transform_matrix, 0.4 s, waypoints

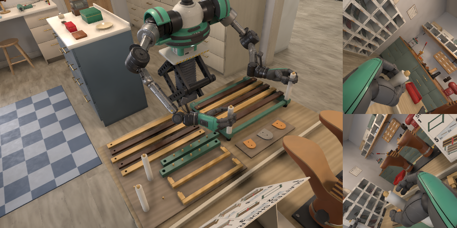R 637 -217 172, 13 99 0, 99 -13 -1, 42, tips 15 18 124, 24 75 125, 7 76 125, -10 40 66, -22 39 60. L 653 176 171, 95 -30 -3, -30 -95 -2, 0, tips 19 -47 118, 22 -58 121, 5 -55 119, -10 -41 64, -21 -39 59. Base. Camera 1184 -773 839, -68 34 -65, 53 84 -11
right matrix: 0.008 0.992 0.126 0.637 -0.002 -0.126 0.992 -0.217 1.000 -0.008 0.001 0.172; gripper: 0.042; thumb: 0.015 0.018 0.124; index: 0.024 0.075 0.125; middle: 0.007 0.076 0.125; ring: -0.010 0.040 0.066; little: -0.022 0.039 0.060
left matrix: 0.018 -0.297 0.955 0.653 -0.026 -0.955 -0.296 0.176 0.999 -0.020 -0.025 0.171; gripper: 0.000; thumb: 0.019 -0.047 0.118; index: 0.022 -0.058 0.121; middle: 0.005 -0.055 0.119; ring: -0.010 -0.041 0.064; little: -0.021 -0.039 0.059
base: 0.000 0.000 0.000

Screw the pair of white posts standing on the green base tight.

right matrix: 0.008 0.992 0.126 0.637 -0.002 -0.126 0.992 -0.216 1.000 -0.008 0.001 0.172; ring: -0.010 0.041 0.066; little: -0.021 0.039 0.060
left matrix: 0.004 -0.597 0.803 0.647 -0.011 -0.803 -0.597 0.175 1.000 -0.007 -0.010 0.172; thumb: 0.024 -0.077 0.095; index: 0.021 -0.044 0.115; middle: 0.005 -0.045 0.112; ring: -0.010 -0.041 0.065
